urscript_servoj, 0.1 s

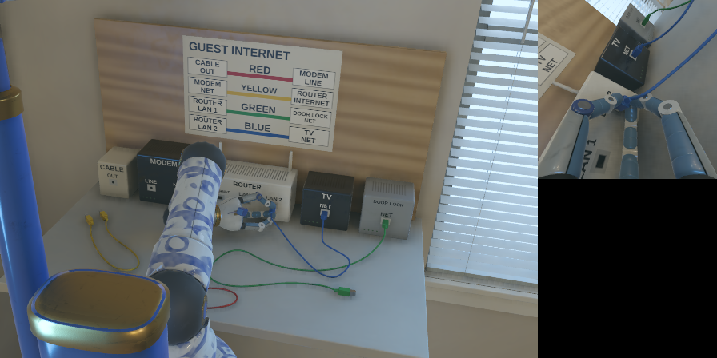R joints -5 70 18 80 -113 87 -39, 699 -58 49, 53 -84 -12, -12 7 -99, 8, tips 0 -16 147, 10 7 145, -3 8 144. Torso joints 506. Base. Camera -609 -237 848, 87 12 -47, 16 -99 4
servoj([-0.0843, 1.2280, 0.3191, 1.3887, -1.9700, 1.5175, -0.6802])
rq_move(240)
set_thumb([0.000, -0.016, 0.147])
set_index([0.010, 0.007, 0.145])
set_middle([-0.003, 0.008, 0.144])
set_torso([0.506])
set_base([0.000, 0.000, 0.0000])

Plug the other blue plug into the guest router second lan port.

servoj([-0.0847, 1.2295, 0.3210, 1.3834, -1.9739, 1.5079, -0.6843])
rq_move(255)
set_thumb([0.000, -0.004, 0.141])
set_index([0.002, 0.000, 0.141])
set_middle([0.001, 0.000, 0.140])
set_base([0.000, 0.000, 0.0002])
